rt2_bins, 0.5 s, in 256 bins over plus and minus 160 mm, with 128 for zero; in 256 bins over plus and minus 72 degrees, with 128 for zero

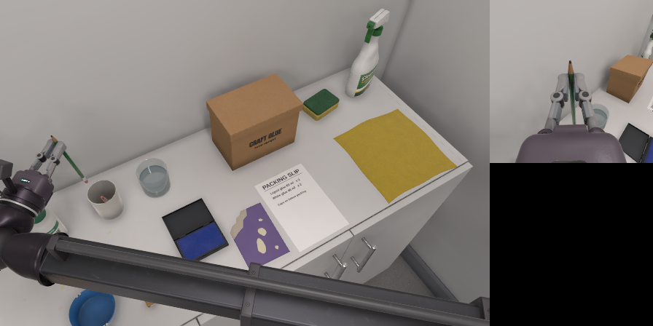R 882 670 304, 71 -70 9, -71 -71 1, 6. Camera 327 592 883, 50 -29 -82, -50 -87 0

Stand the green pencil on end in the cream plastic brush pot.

0 133 127 128 128 128 128 255
